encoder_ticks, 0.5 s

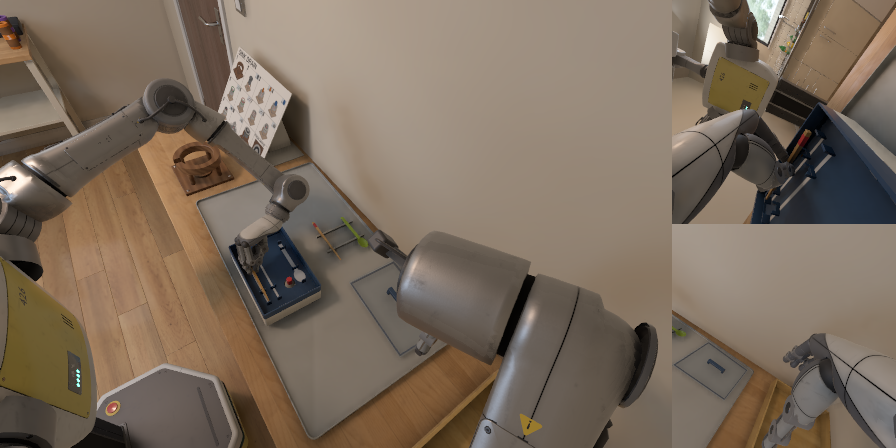R joints 78 71 -29 84 -106 99 -155, 644 -340 389, 0 0 -100, 100 0 0, 104, tips 9 -10 133, 25 112 135, 7 113 135, -11 113 131. L joints 96 44 -124 83 -10 84 13, 488 82 68, -29 -46 -84, 95 0 -32, 0, tips 17 -43 133, 18 -58 135, 7 -49 68, -11 -47 61. Torso joints 619. Base. Camera 386 -401 802, 39 52 -76, 84 -54 6
2938,2854,1717,3005,844,3174,286,104,9,-10,133,25,112,135,7,113,135,-11,113,131,3141,2544,635,2997,1930,3009,2195,0,17,-43,133,18,-58,135,7,-49,68,-11,-47,61,619,0,0,2048

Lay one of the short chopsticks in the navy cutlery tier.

2938,2854,1717,3006,844,3174,286,104,9,-10,133,25,112,135,7,113,135,-11,113,131,3139,2542,635,2995,1929,3008,2194,0,17,-42,133,18,-59,135,7,-48,68,-11,-47,61,619,0,0,2048
